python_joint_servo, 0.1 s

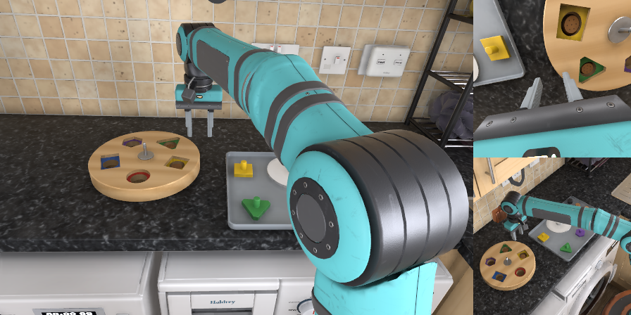R joints -18 15 78 0 86 18, 776 231 82, 0 0 -100, 0 100 0, 40. Camera 48 201 476, 83 -8 -55, -7 -100 5
arm.servo_j([-0.312, 0.261, 1.370, 0.000, 1.502, 0.313])
arm.gripper.move(0.040)

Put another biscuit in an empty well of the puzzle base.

arm.servo_j([-0.229, 0.208, 1.438, -0.003, 1.490, 0.230])
